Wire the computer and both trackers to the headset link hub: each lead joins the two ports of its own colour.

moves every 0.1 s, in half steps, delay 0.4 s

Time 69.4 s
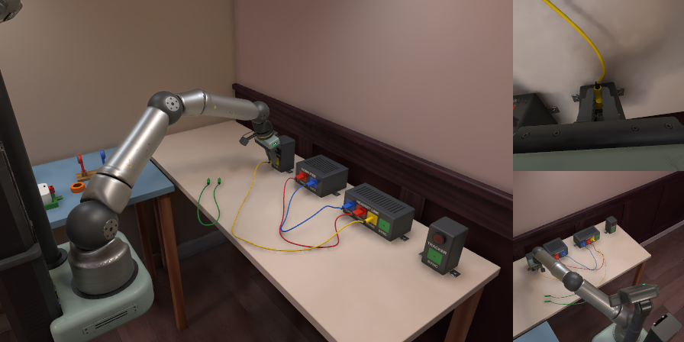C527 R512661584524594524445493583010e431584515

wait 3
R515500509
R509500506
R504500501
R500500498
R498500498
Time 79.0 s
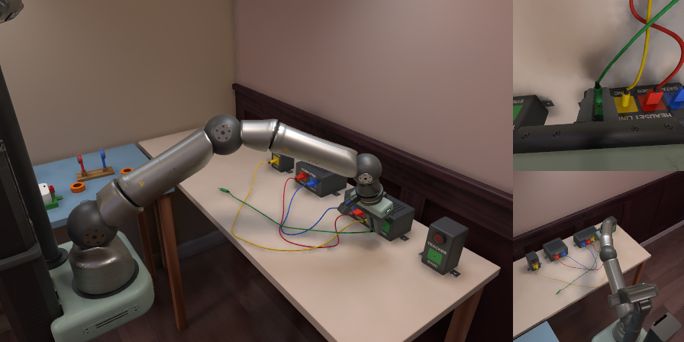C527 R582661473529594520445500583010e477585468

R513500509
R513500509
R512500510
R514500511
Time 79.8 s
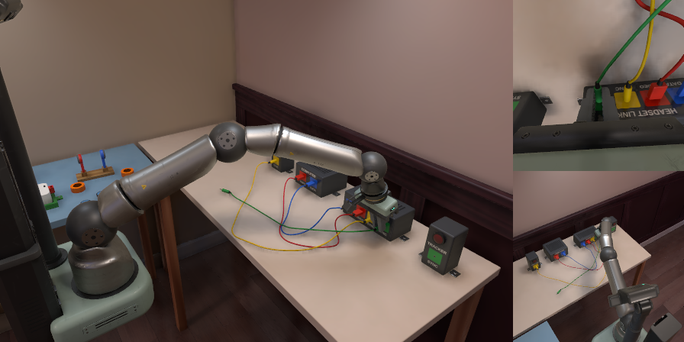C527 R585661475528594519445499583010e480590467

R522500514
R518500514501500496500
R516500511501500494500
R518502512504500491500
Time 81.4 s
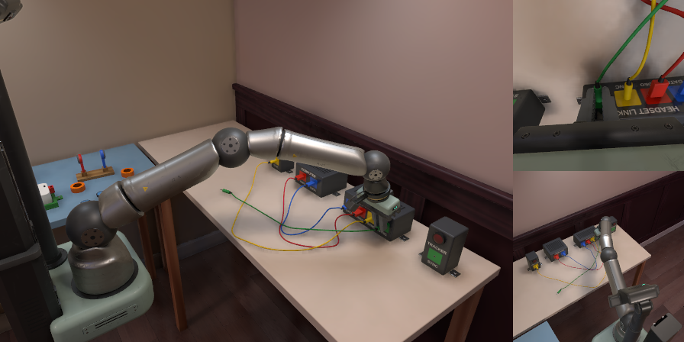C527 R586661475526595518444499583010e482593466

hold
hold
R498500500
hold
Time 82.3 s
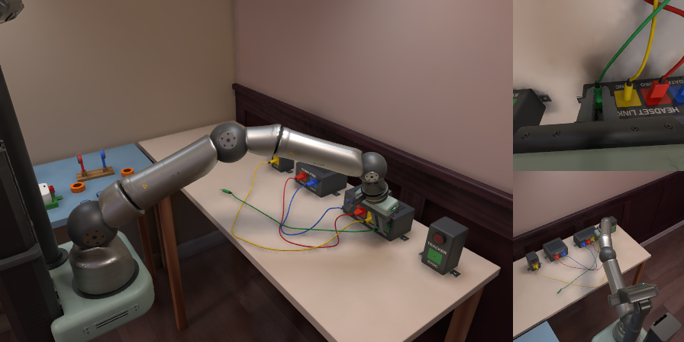C527 R586661475529594519445500583010e480590468

R496486497
R492470499
R478456508500492500500
R461448521500482498500
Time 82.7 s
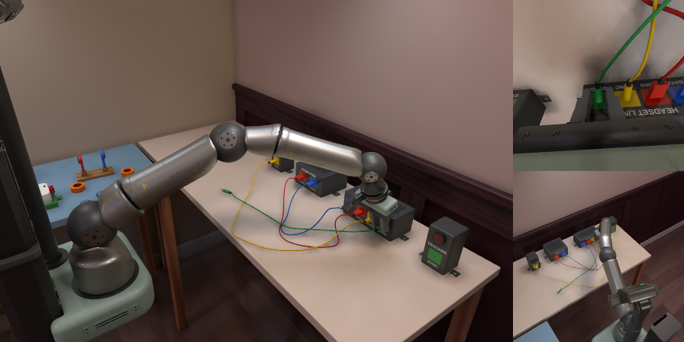C527 R586661475529594519445500583022e480590468

R438452535502472498500
R420460548502464500500
R410470554500462500500
R406478555500460498500
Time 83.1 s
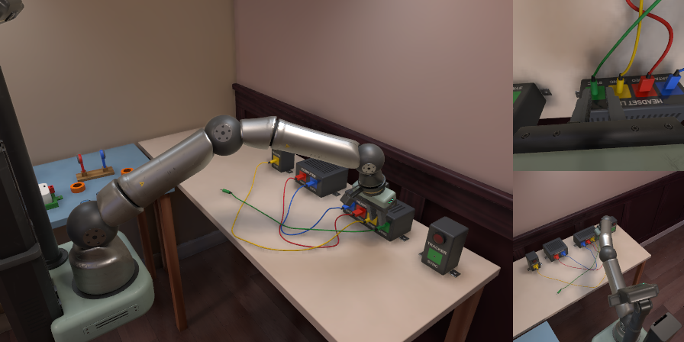C527 R582654476529594521441500581022e477586468

R404484555502460498500e440444507
R404488555502460500500
R406492557502462500500
R406494555502462500500
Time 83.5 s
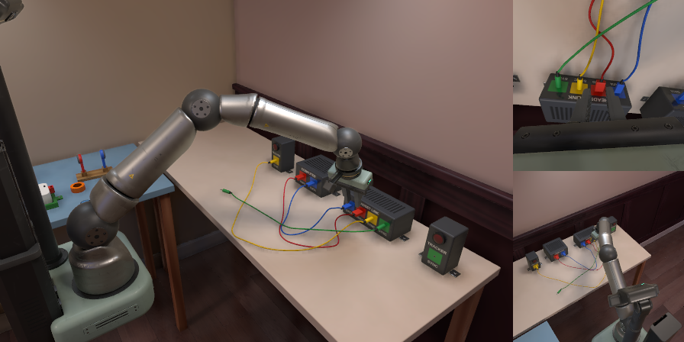C527 R564646487523593529422500562022e465570470

R406498555502460500500
R406500555502460502500
R406502555502462502500
R404504557502462500500
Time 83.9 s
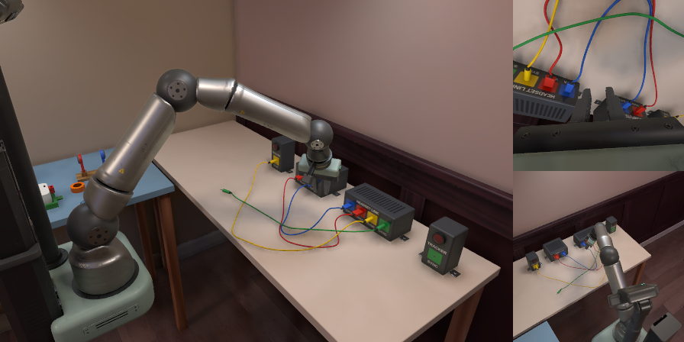C527 R543643499515592536407501536022e452558470

R404506555502460500500e463482503
R406508555502460500500e468486506
R406512555502460500500e473488505
R406514553502462500500
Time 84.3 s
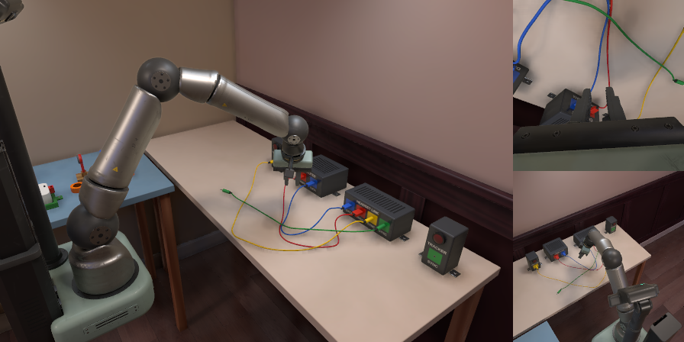C527 R522644511503592540400500506022e442551468

R408518556502462502500
R408520556502460502500
R408528554502460502500
R413534551502462502500
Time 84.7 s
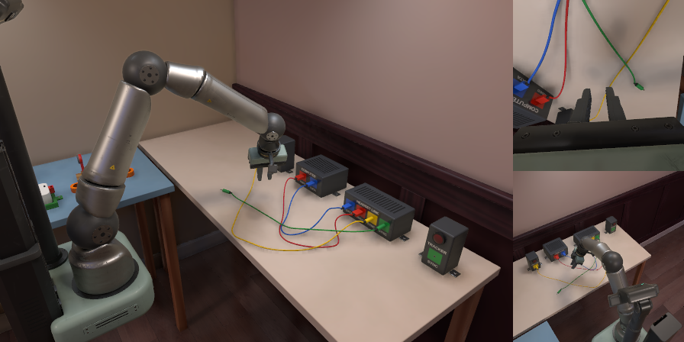C527 R500646523491591540403501476022e434548469

R429540541502466502500
R447540531502470500500
R470534517502476500500
R486526508502484502500
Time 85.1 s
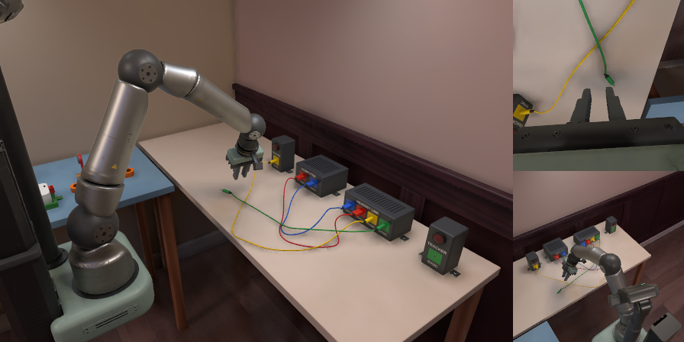C527 R482650534479591537413500451022e431547471

R496514501502492502500
hold
R500500500
hold
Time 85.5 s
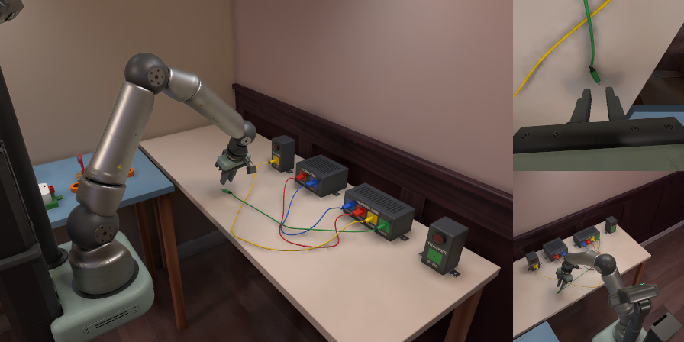C527 R469659541470590532428500431022e433550476

R502502500500498500500
R503510505500486500500
R502520511500476498500e515520527
R500530510498474500500
R501532506498478500500
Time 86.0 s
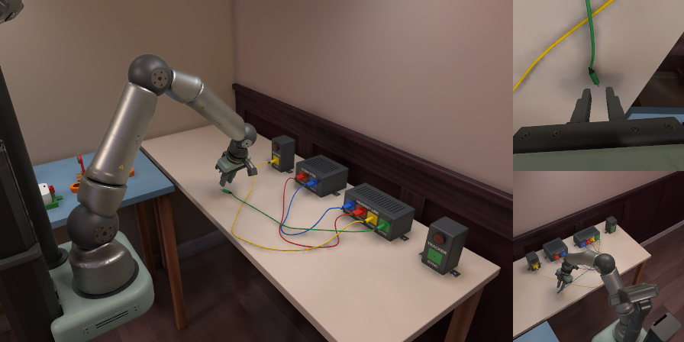C527 R469661541468589532429500429022e434551477

R502528502500488500500
R500520500
R500516500
R500514500
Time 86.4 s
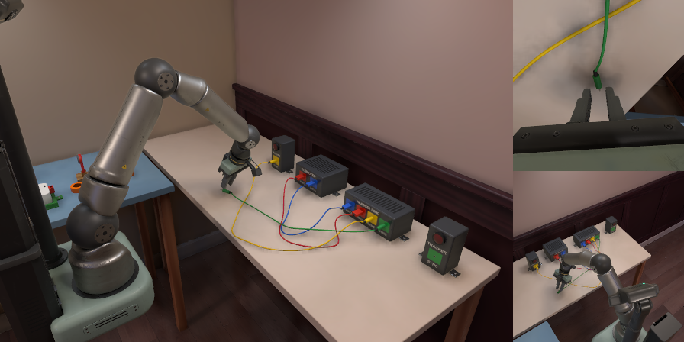C527 R469665543464590526441500420022e437555482

hold
hold
R500502500500500500478
hold
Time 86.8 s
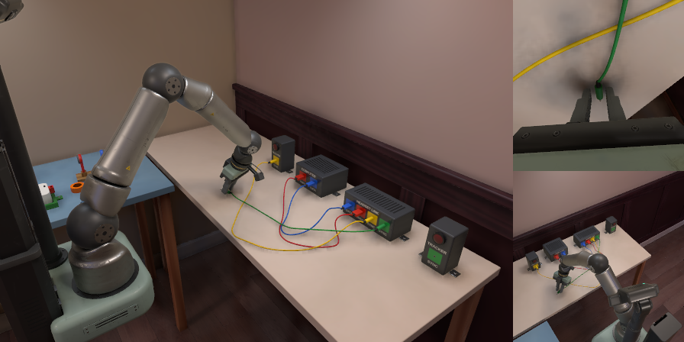C527 R469670543463590524445500416022e440558484

hold
hold
hold
hold
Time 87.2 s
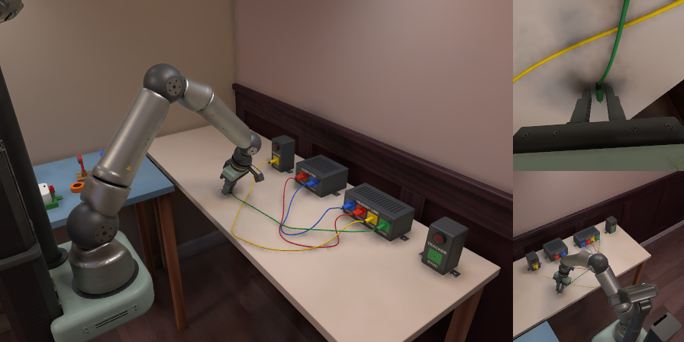C527 R469670543463590524445500416013e440558484

R498490500
R500474498
R510454490500506498500
R524442480502514498500
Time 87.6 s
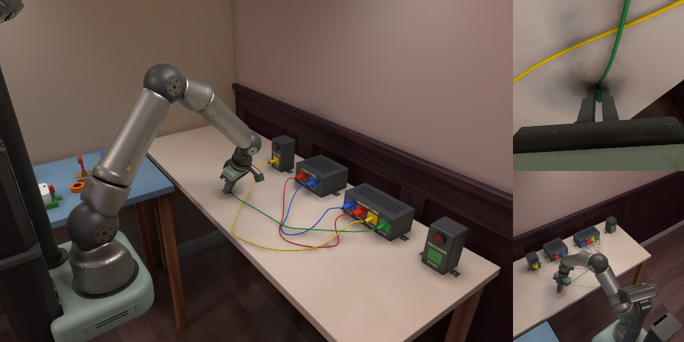C527 R469670543463590524445500416009e440558484

R544442464504524499500
R563448449505530497500
R570456440503532496500
R573464437503532496500
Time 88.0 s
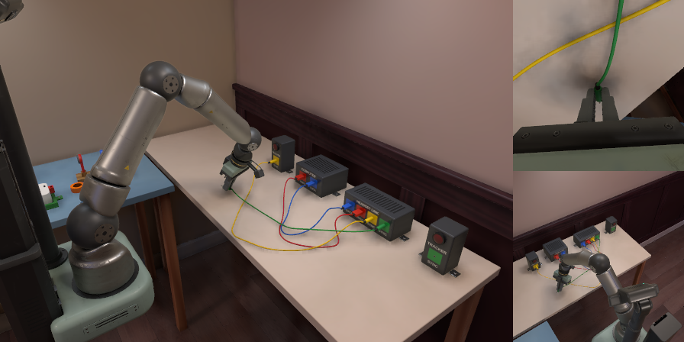C527 R470665543464590525444500417009e438555482

R575474435505532497500e499490471
R578478433503532494500
R578482433503532494500
R578484431503532494500
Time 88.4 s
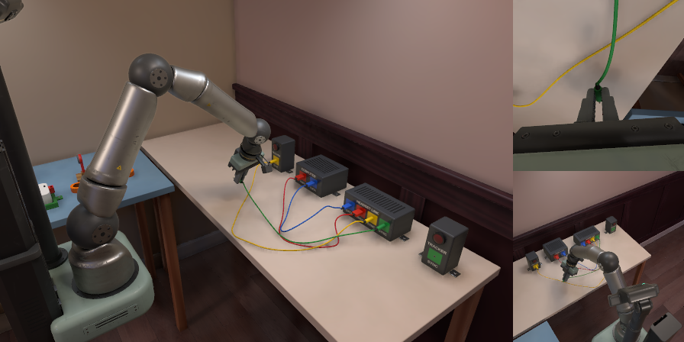C527 R483653532473590535427504431009e436549472

R578488431501532494500
R576490431501532494500
R576492431503532494500
R578494431501532494500
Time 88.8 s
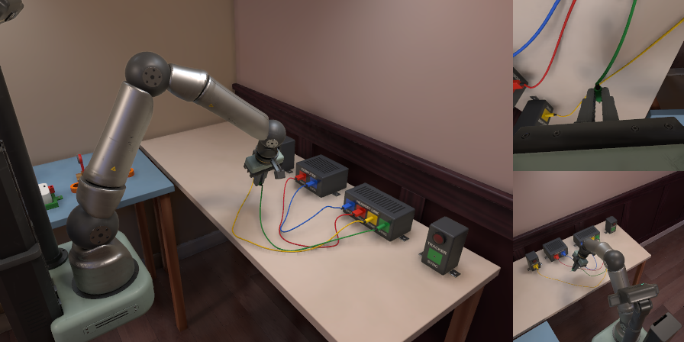C527 R498648519483589542414508449009e437548465

R578496431501534494500
R577496429501534494500e523512494
R577498429499532494500
R578500431499532494500
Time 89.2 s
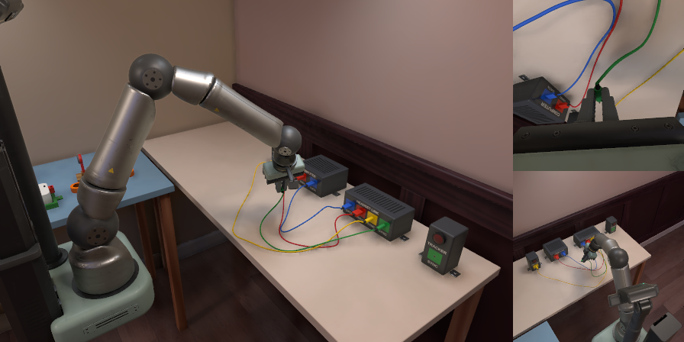C527 R518645502500589546404513475009e441548461

R579502429499532494500
R576504431499532494500
R576506431499532494500
R578506431499532494500
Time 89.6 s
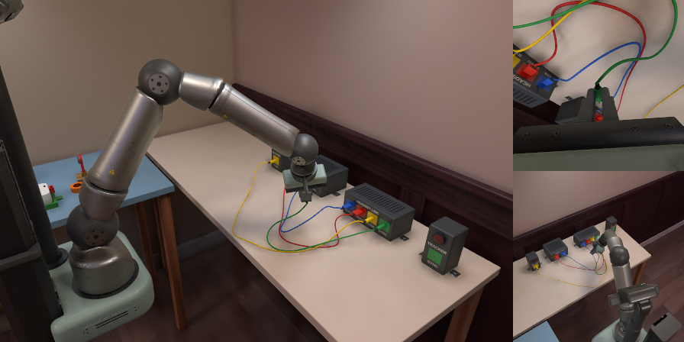C527 R533645488513588545401516497009e446551459

R578508431499534494500e540532502
R578510431497534493500
R578512433497532493500
R580514434497532495500
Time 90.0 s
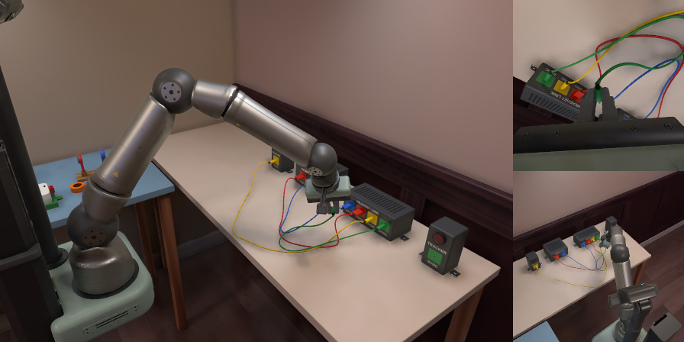C527 R553645471529587539405521524009e454555457

R580518434497532495500
R581522440497532493500
R582526442497534493500
R581532450495532495500e554580506
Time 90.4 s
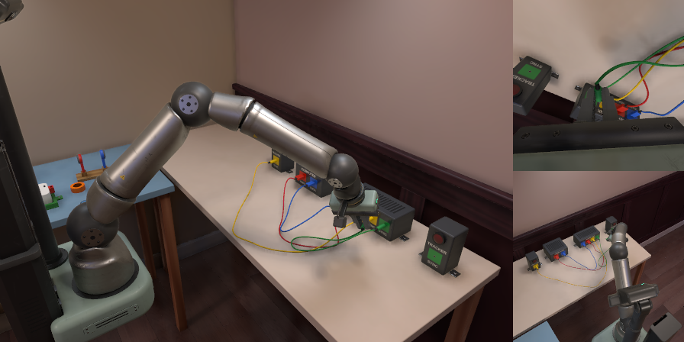C527 R570648456542586528415525547009e464563456

R570536464495530495500
R558534483497526495500
R540526493496520497500
R524522501498514498500
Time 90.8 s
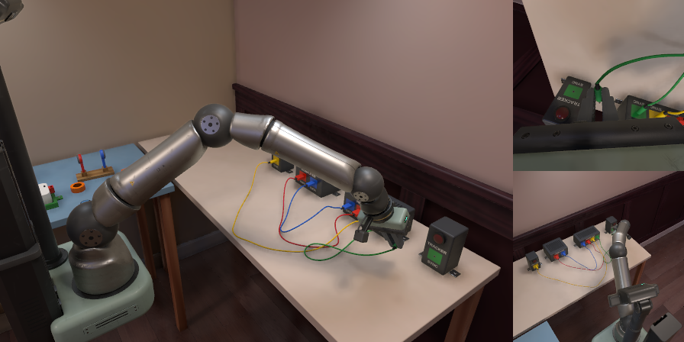C527 R589652442550585515430529566009e475577455

R509510504
hold
R500498502
hold
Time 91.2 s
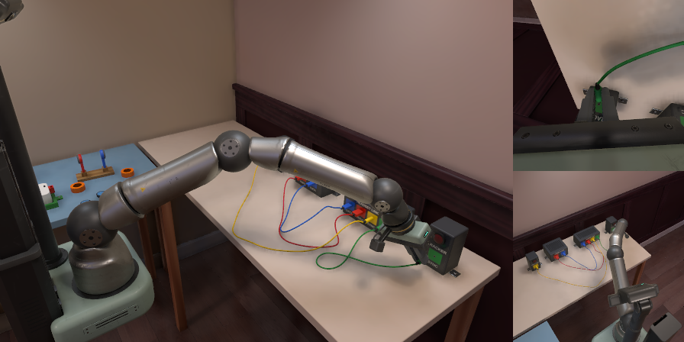C527 R601659437553584503444532576009e484592457

hold
R507500503
R513502507
R513502507
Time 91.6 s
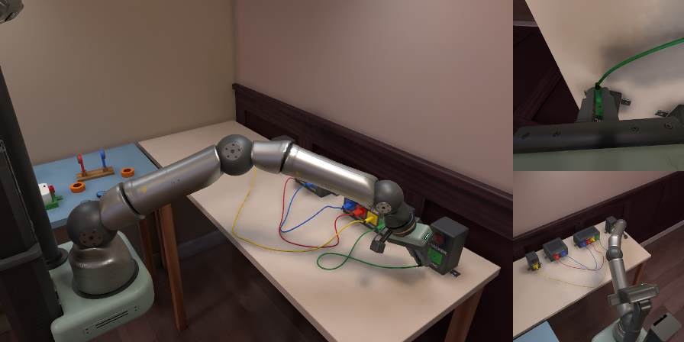C527 R603661437554584501448533579009e484594457

R511500506
R511500508
R511502508
R511500506
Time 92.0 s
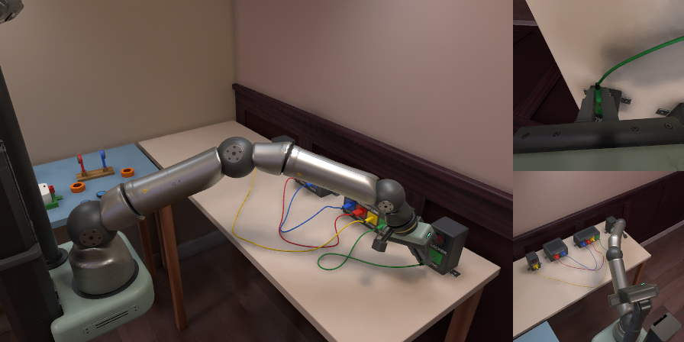C527 R604661438554584501448533578009e485596457

R511500508
R512500510
R514500511
R514500511
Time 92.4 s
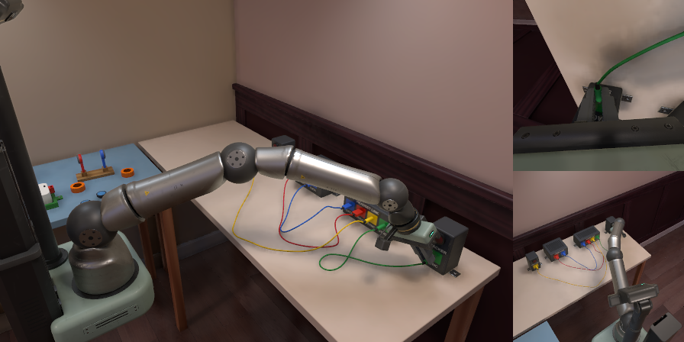C527 R607661440554584500448533579009e487599456

R514500511500500498500
hold
hold
R518500514
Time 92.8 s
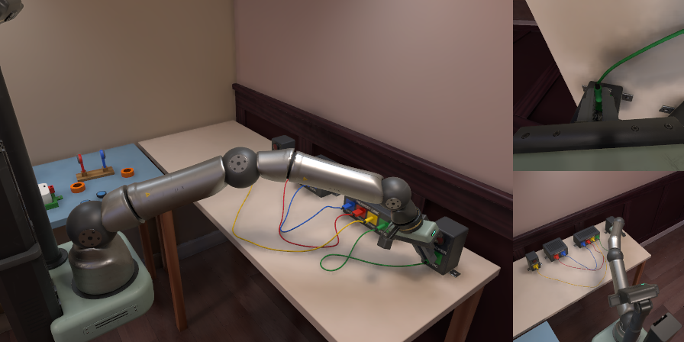C527 R608661440553585500447533578009e488602455

R523502517503498494500
R523500517501498496500
R523500517501500496500
R523500517503498493500
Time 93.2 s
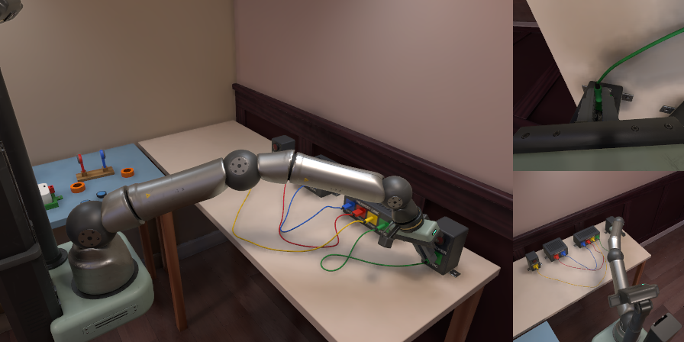C527 R608661440552585499447533578009e488603455

R523500517504498489500
hold
hold
hold
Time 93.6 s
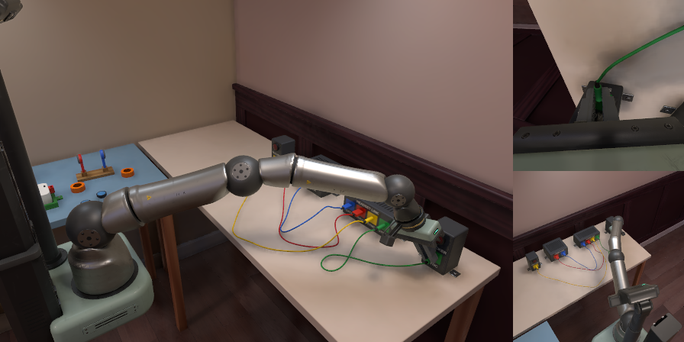C527 R608661441550586498447532578010e490606453

R525500517503500496500
R529500518502500498500
R528500515501496492500
R522500514501494486500
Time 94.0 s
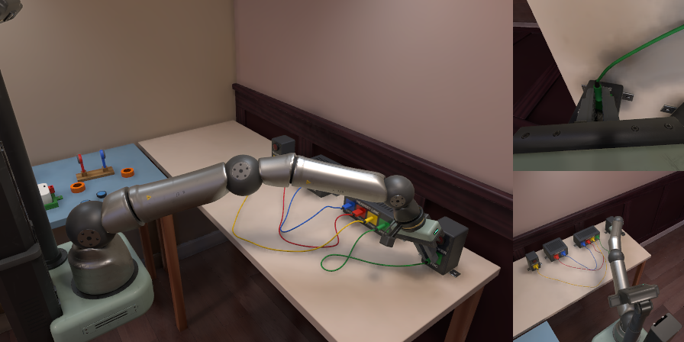C527 R609661441552586499447533578010e489606453

R520502514503494484500
R520502514507498487500
R520502514505502493500
R520500514501504496500
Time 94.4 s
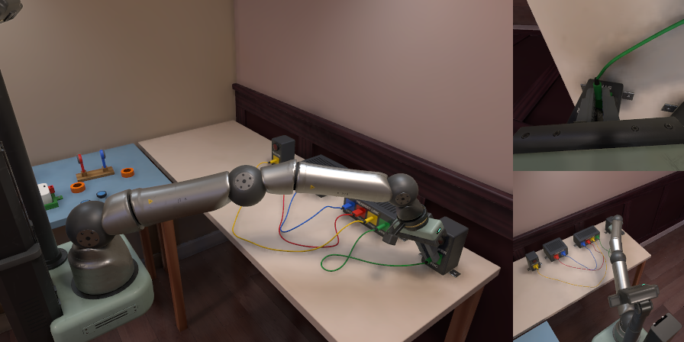C527 R610662442550587499447532578010e491610450

R520500514501500496500
hold
hold
R526498515503498496500
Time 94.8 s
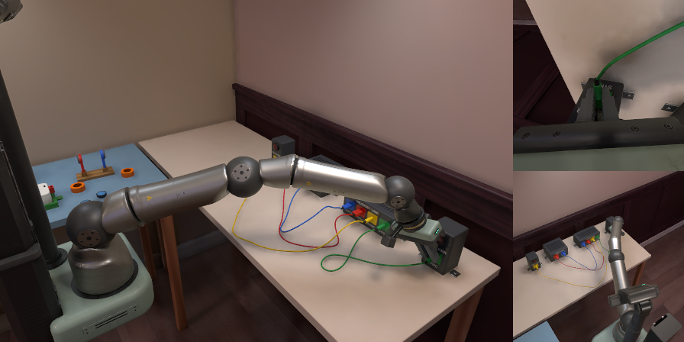C527 R610662442553585500448533579010e490607453

R527500517502498498500
R529500518500496490500
R504504501500500498500
hold
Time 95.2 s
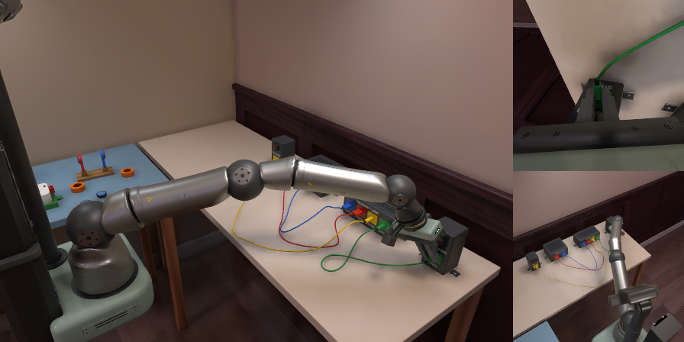C527 R610661442551586499447532579010e490608452

hold
hold
hold
R506504503500500498510
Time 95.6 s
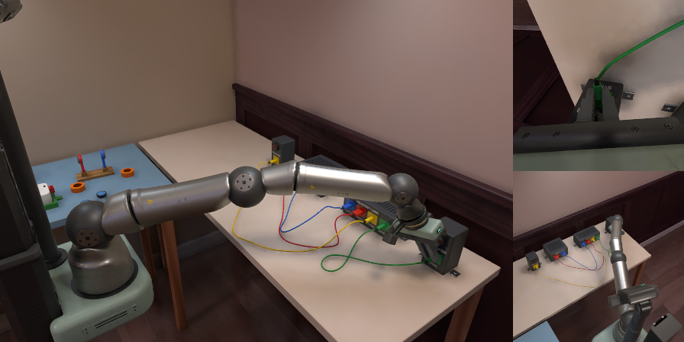C527 R610661442548587498447531579010e491611449

hold
hold
hold
R501502496501498496500
R488504488500498490500
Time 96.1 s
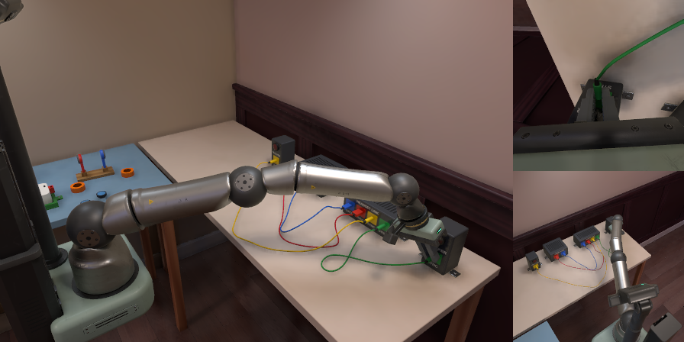C527 R610661442549587499447531579010e491611449

R475504483500498490500
R465502481499498494500
R470504478
R481502490
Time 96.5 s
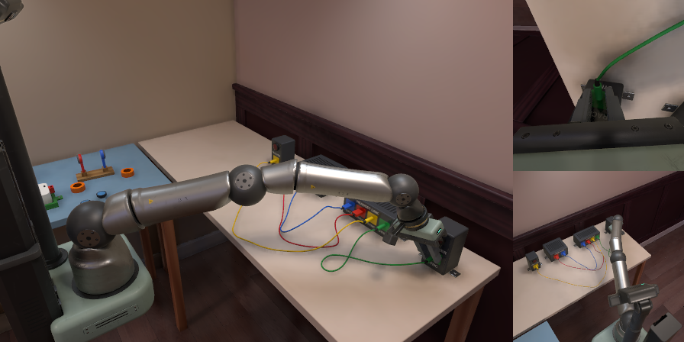C527 R610662441550587499447531579020e491609450

hold
hold
R500498498500500500480
hold
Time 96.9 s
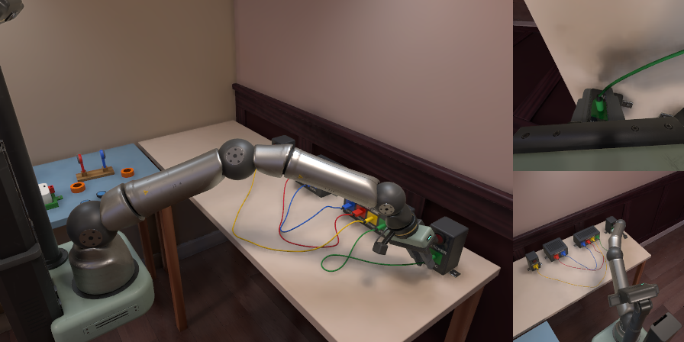C527 R604663437554584500448534578020e485596457

hold
hold
hold
hold
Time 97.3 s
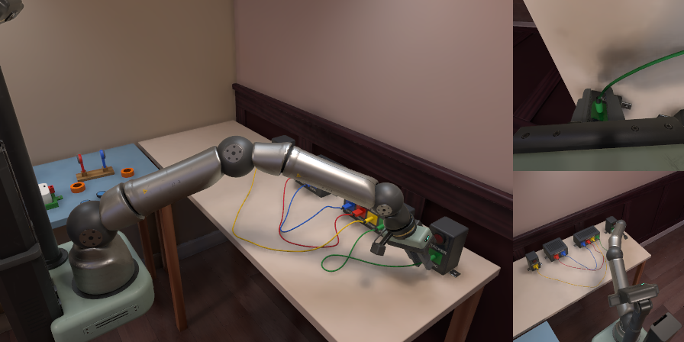C527 R603663437554584500448534578011e485595457

R505500505
R509500508
R512500510
R516500513
R520500514
R519500516
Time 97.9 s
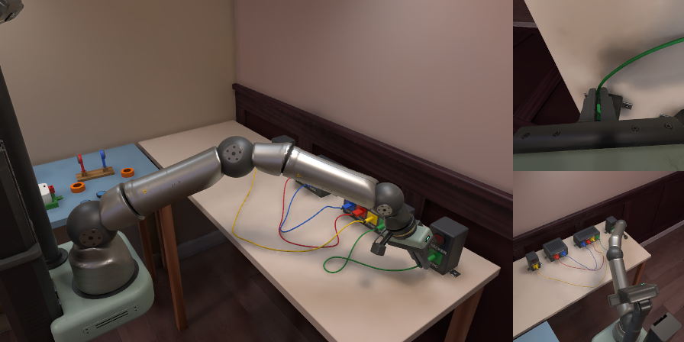C527 R603663436554584499448534578005e485595457

R519500518
R521500518
R523500521
hold
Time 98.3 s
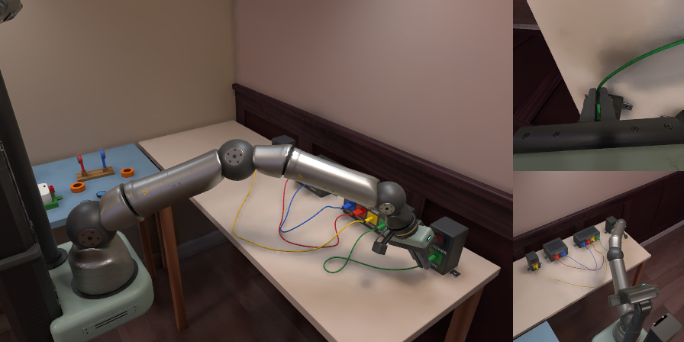C527 R603663436552585499447534578004e486597456

hold
R525500521
hold
hold
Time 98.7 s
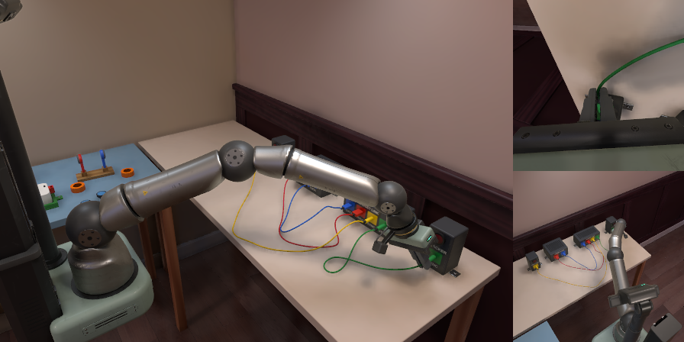C527 R603663436552586498447533578004e486598456

R522500523
R520500524
hold
R517500526
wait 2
R518500532505494493500
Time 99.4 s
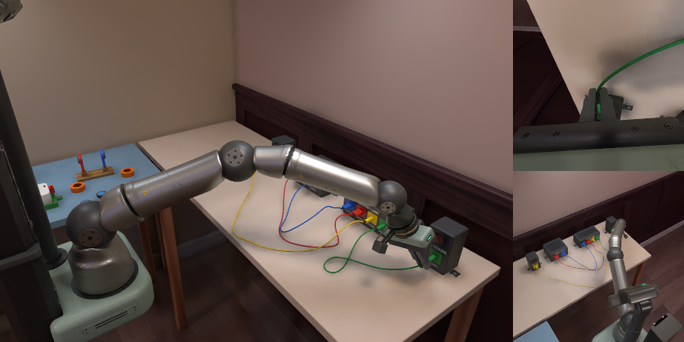C527 R603663436552586498448534578005e486597456

R520500536508492491500
R521500539506492491500
R520500532505494493500
hold
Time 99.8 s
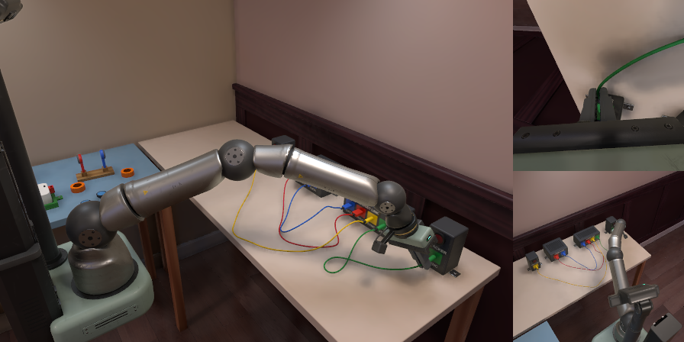C527 R603663436552585497448534578004e486597457

R522500533
R522500535
R524500535
R523500537
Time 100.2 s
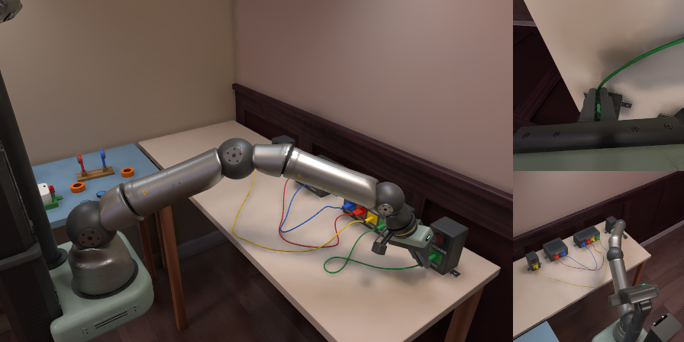C527 R604663437554584500448534578005e486596456

hold
R525500537505494493500
hold
hold
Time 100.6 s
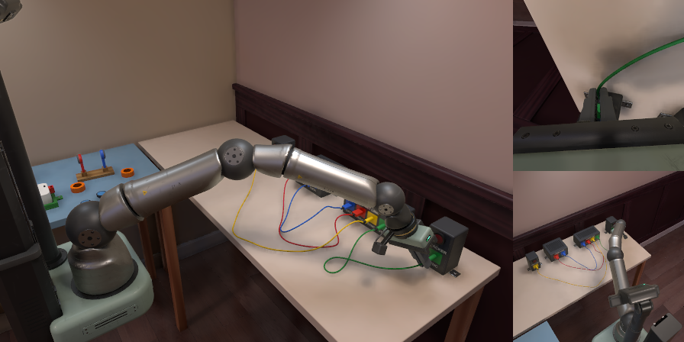C527 R604663437554584500448534578004e486597456

R521500530503496494500
R518500524
R511500516503498496500
R506500509502498498500
R501500504500498500500
R500500502
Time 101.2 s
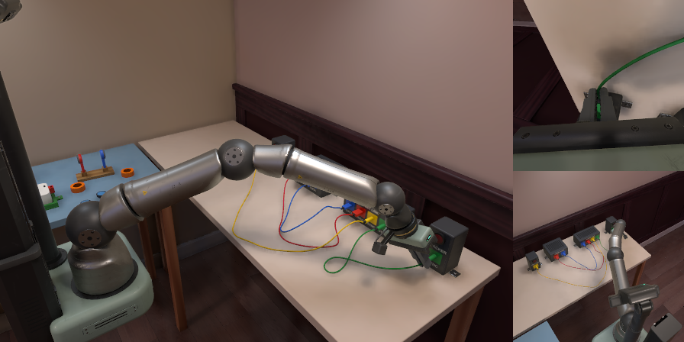C527 R604663437554584500448534578005e486597456

R498500500500500500500
hold
hold
R498500500500500502517
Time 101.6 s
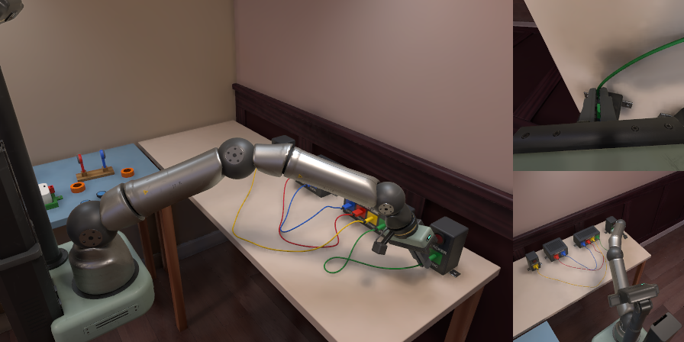C527 R604663437554584499448534578005e486596456

hold
hold
hold
R498494502
R491480502
